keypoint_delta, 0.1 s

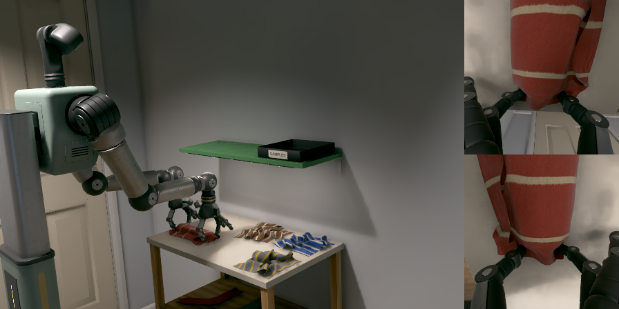R -135 683 1908, -3 100 3, 71 0 70, 49, tips 0 -35 145, 23 102 129, 0 32 147, -23 102 129. L -273 683 2060, 3 100 -5, -73 -1 -68, 53, tips 0 35 145, 23 -102 129, 0 -35 146, -23 -102 129. Base. Camera 701, -1 18 98, 100 6 0

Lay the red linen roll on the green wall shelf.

R500500499507501506494501493t500505500i500500500m500495500r500500500 L498502499512500513485500487t500495500i500500500m500505501r500500500
